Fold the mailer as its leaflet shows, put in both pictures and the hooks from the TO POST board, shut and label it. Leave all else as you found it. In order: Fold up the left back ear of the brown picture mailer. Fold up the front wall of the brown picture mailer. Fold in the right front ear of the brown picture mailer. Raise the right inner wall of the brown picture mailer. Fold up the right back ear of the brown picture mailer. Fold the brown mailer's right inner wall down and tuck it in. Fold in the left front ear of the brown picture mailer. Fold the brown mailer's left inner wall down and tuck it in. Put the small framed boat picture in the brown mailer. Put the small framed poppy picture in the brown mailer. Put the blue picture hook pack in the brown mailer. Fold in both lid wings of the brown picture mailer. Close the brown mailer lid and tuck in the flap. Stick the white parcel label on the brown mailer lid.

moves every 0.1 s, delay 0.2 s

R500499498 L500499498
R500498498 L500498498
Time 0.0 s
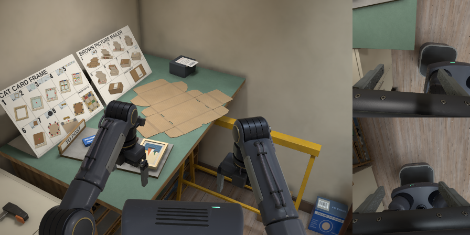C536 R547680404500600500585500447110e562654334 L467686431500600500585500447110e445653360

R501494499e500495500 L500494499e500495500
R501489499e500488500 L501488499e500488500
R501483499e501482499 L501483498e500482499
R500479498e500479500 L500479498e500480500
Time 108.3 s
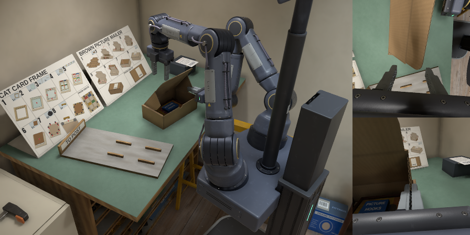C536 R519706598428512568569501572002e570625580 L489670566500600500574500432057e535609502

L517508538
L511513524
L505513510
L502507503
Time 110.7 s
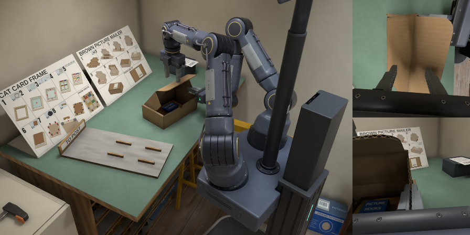C536 R519707598428511568569501572002e569625580 L500686580500600501573500432057e539617512

L499516500
L499516500
L498515501
L498514501
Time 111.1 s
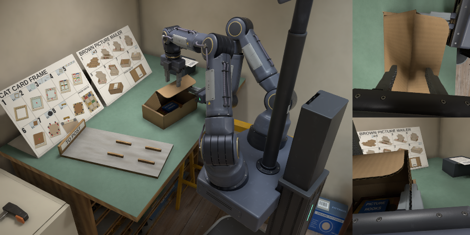C536 R519707598428512568569501572002e569625580 L500691580500600500573500432057e539618513

L497513501
L498511501
L498509501e501506506
L498505501e501504505
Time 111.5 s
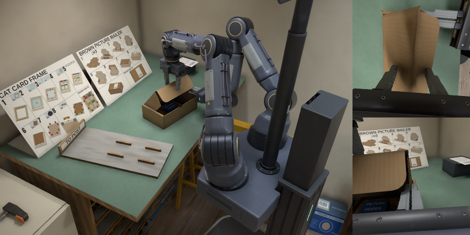C536 R519706598428512568569501572002e570625580 L499696580500600500573500432058e538619515

L499503500e500502503
Le500501501
hold
R500499499500500500512 L499501499500500500495
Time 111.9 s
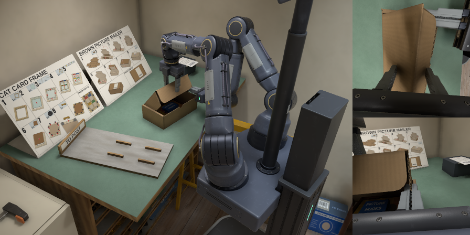C536 R519706599428512568569501572002e570625580 L499697581500600500573500432058e539620516

hold
hold
hold
hold
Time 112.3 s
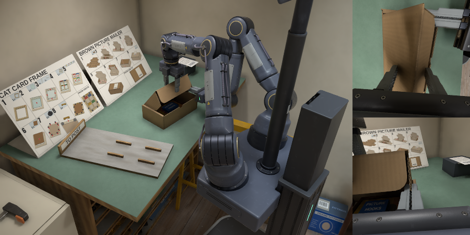C536 R519706599428512568569501572009e570625580 L498698581500600500573500432054e538620516

hold
R502499497
R508499492
R515500487
R522500487
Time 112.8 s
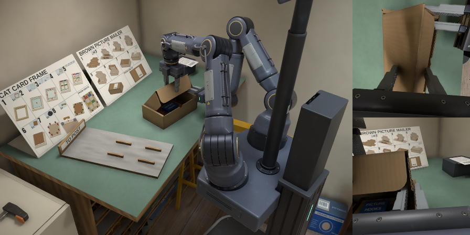C536 R519706598428512568569501572014e570625580 L498698581500600500573500432054e538620516

R527499493499501501524 L501501498501500500500
R528497508493502504500 L502502498502500502500
R526494523487503508500 L503504497504500505500
R520492527480505512500 L504507495506500507500
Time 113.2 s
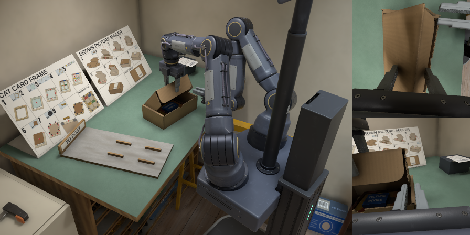C536 R529706595428513569569503572014e573625583 L499698581500600501573501432054e539620515

R514491524476507514500 L505510494508500509500
R510490522474507515500 L505512494510500511500
R510490522473506515500 L505513494510500511500
R510490523473506515500 L505513495510500511500
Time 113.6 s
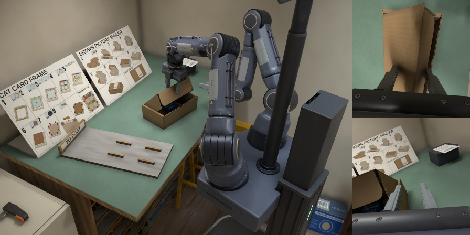C536 R537703606431521569571537560038e595615581 L500701579488599511572516433054e548615510

R509491527473506515500 L504513495509500510500e525499493
R504495535474505513500 L504510496
R501499545475503512500 L503508496499500499505
R496503549478501510500 L504507495495500494500
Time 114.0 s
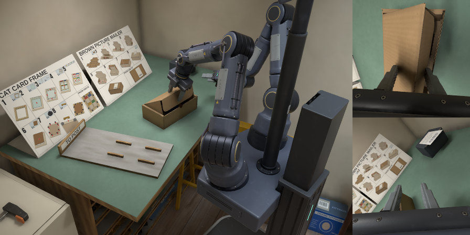C536 R541699617431532565563571532038e613609574 L502706578474593525568537437054e557614506

R495505552481500508500 L504507495492500491500
R493506551482500507500 L504507495490500489500
R492507550483499507500 L504507495488501487500
R493505545485499506500 L504508495490501489500
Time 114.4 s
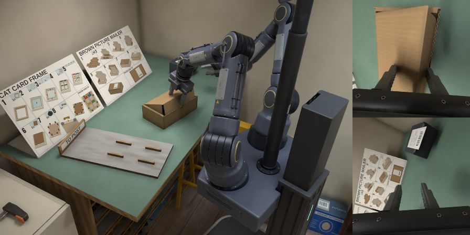C536 R539701640427541554552585506038e618614582 L503709576481597518571526435059e551615509

R495503541487500505500 L503507496492500491500
R495502538488500506500e501525523 L502507497493500492500
R494503539487499506500 L501507498495500494500
R494505537487499505500 L501507498496500496500
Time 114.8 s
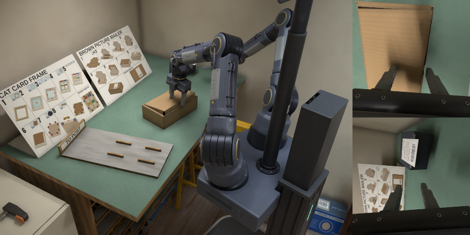C536 R537703660423545545544589488038e622625593 L505712575495600505573507432059e544618514

R495503527490500503500 L500506498
R497501517494500502500 L500505499
R499500506497500502500 L500503499500500499500
R500499501499500501500
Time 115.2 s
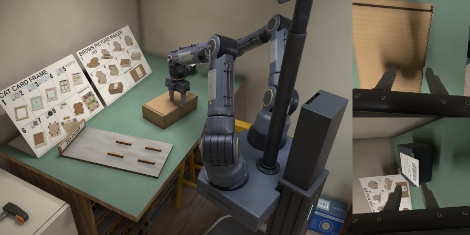C536 R535705674420547537539588474038e614631599 L505715575499600500573501432059e543620516

R500499499
hold
hold
hold
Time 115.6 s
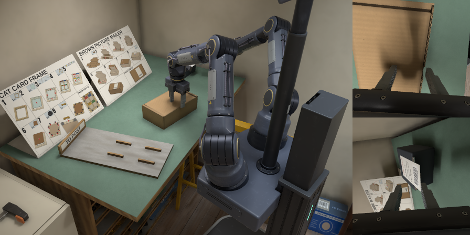C536 R535705675419546536538588472038e614632599 L505715575499600501573501432059e542620516

R499498498
hold
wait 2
R499505499502500503500 L500499498
R497511500504499506500 L500496498
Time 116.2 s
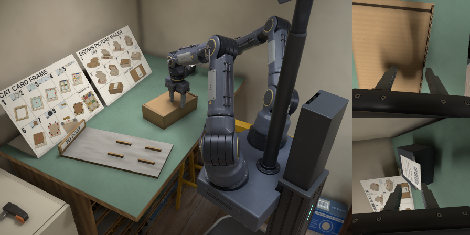C536 R534705675419546536538588472038e614632599 L505715575499600501573501432059e542620516

R496516502506499508500 L500492499
R494513504506499508500 L500490499
R492510505505500507500 L500489499
R490504506503500505500 L500490499
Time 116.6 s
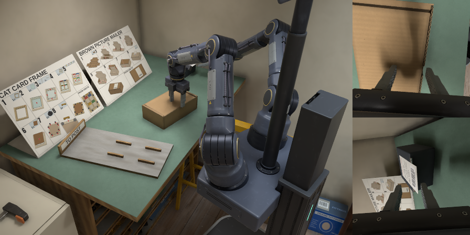C536 R533711676415537537531593478038e618641604 L505713575500600500573500432059e542619515

R490501506502500503500 L500492498
R490500504502500502500 L500494498e503500501
R495499502
L501498499
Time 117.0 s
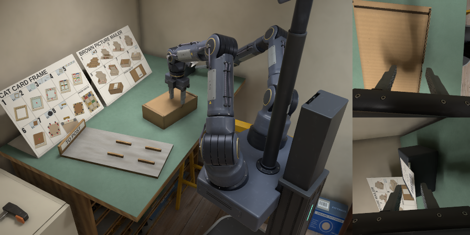C536 R529713680413530539525595483038e617647607 L505709575500600500573500432059e543618514

hold
R500498498500500500462
hold
hold
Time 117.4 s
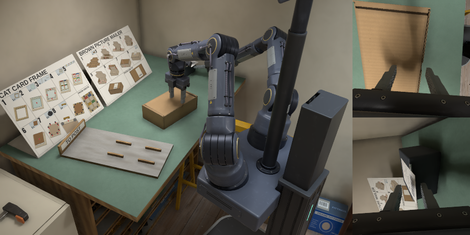C536 R528713680413529539524596483038e617647608 L505709575500600500573500432059e543618514

hold
hold
hold
hold
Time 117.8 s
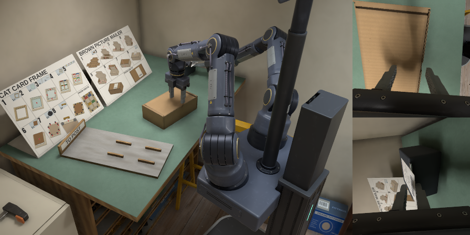C536 R528713680413529539524596483003e617647608 L505709575500600500573500432059e543618514

hold
hold
hold
R501495499e502499499 L493495499500500500487
R501488498 L486489499
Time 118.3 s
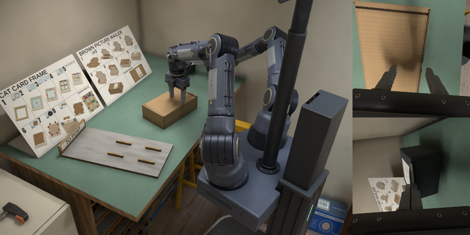C536 R528712680412528539524596483000e617647608 L505709575500600500573500432059e543618514

R501478499 L481485498501500501500
R500473499 L480484497
R496468496 L479484498
R493469490 L479484499501500501500
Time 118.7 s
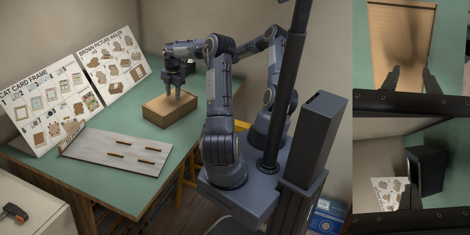C536 R528705680413529539524596483000e617643605 L498704575499600501573501432046e539618513

R488477475501501500500 L479484498
R485488461501502501500e512487490 L479484498
R483496452500502501500e513491492 L481486498
R483498452500502501500e505489492 L485489499501500501500
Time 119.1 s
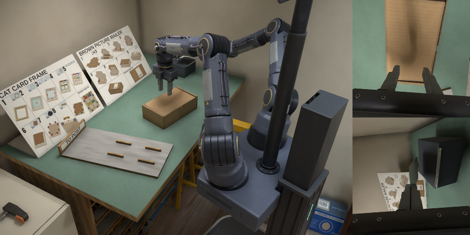C536 R523696671413528541523596483000e619635600 L489697575499600502573502432046e534617513

R482498450e493484490 L491493499
R483499450501502500500
R485500450
R487500452500502500500
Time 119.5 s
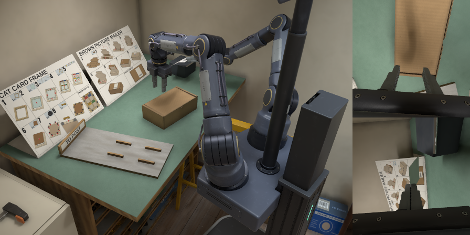C536 R516696650414527543522596483000e617628596 L484694575498600502573503432046e532618512

R489499451500503501500 L501499499
R490499450501503501500
R492500450
R493501449501502500500
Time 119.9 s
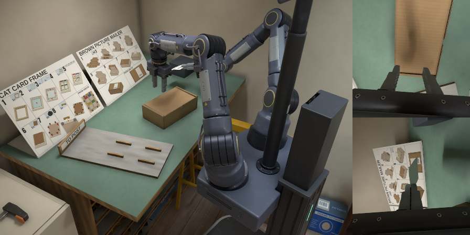C536 R511696630415526546521596483000e609620589 L484694575498600502573503432046e532618512

R495500449501502501500
R496501449500502501500
R496501449500502501500
R496501448
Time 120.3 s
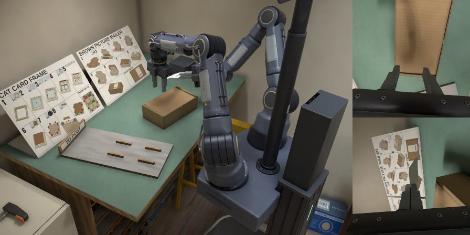C536 R508697609416525549519597483000e601617585 L484694575498600502573503432046e532618512

R496501451501502500500
R496500453501502501500
R497500462
R498500474
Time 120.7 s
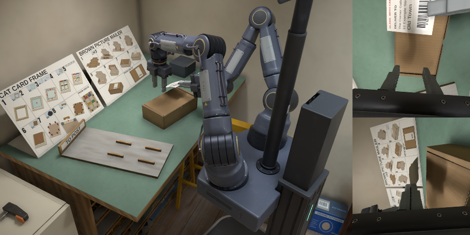C536 R506697588418524551518597483000e589617583 L484694575498600502573503432046e532618512

R499499486500501500500
hold
hold
hold
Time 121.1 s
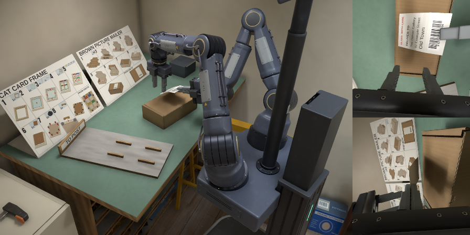C536 R506698581418524552518597483000e583618581 L484694575498600502573503432046e532618512

hold
R501506498 L506502504
R502513497 L512504511
R502515497 L519508519
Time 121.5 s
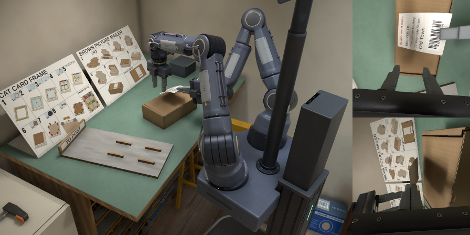C536 R506698581418524552518597483000e582619582 L485694576498600503573503432046e532618513

R503514497 L524511523e510515517
R503514497 L524514523e510516517
R503513497500499500500 L519516519e507515515
R502511497 L511518511
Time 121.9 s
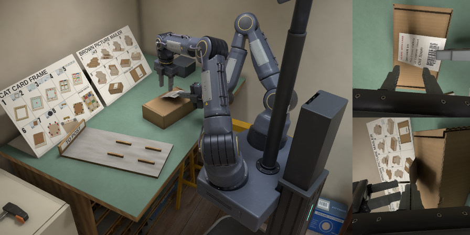C536 R507705580418524552518597483000e576625585 L494699585498600502573503432046e536623519

R502510497 L506520504
R501510497 L502519500
R501509498500500500510 L500516499
R501505499500500500508 L500509499
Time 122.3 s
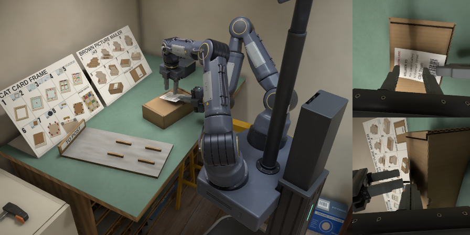C536 R508710579418524551518597483000e572630587 L497708589498600502573503432046e537627522

R501501499
hold
hold
hold
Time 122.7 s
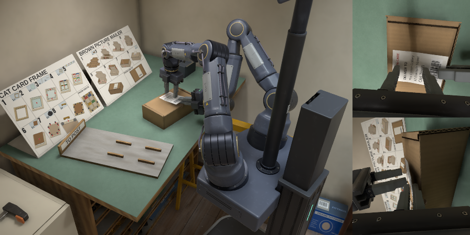C536 R508711579418524551518597483010e571631587 L497710589498600502573503432046e537628523

hold
hold
hold
hold
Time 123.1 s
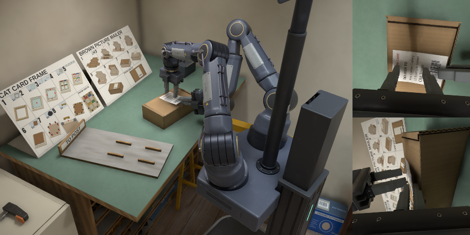C536 R508711579418524551518597483006e571631587 L497710589498600502573503432046e537628523

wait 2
L500505498
L500511498
L500513498
R501499498 L500511499
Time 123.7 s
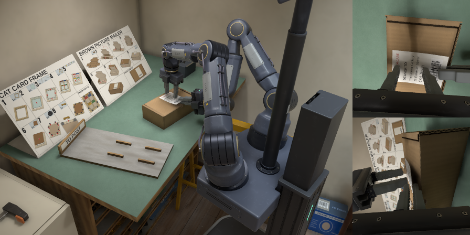C536 R508711579418524551518597483006e571631587 L497712588498600502573503432046e537628523

R506498493 L500507499
R512496488 L500504499
R514491486499500499500 L500497499
R512485487498500498500 L502489498
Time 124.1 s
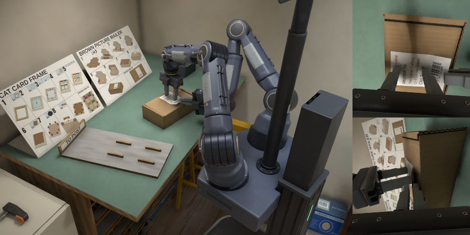C536 R510711577418524551518597483006e571631587 L497714589498600502573503432046e536629524

R509480490497500497500 L509487491e510490493
R506481493497500496500 L515492485e516487489
R503488496 L514501486
R501496498 L507507492
